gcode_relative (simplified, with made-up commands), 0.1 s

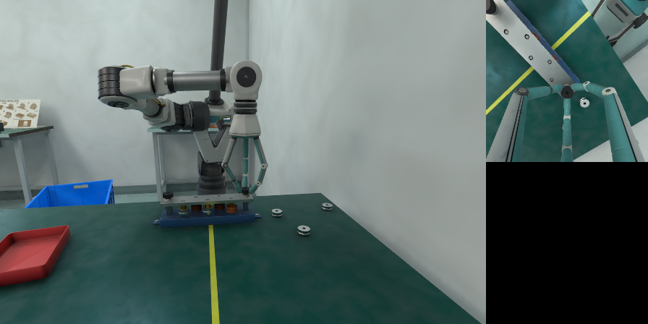R 659 -84 87, -1 0 -100, -9 100 0, 20, tips 0 -16 199, 15 7 199, -15 9 199. Base. Camera 1295 -349 329, -90 37 -24, 38 93 0

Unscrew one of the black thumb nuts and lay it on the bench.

G91 G1 X-0.2 Y-0.3 Z0.0 A-0.1 B-0.1 C13.0 S5.3
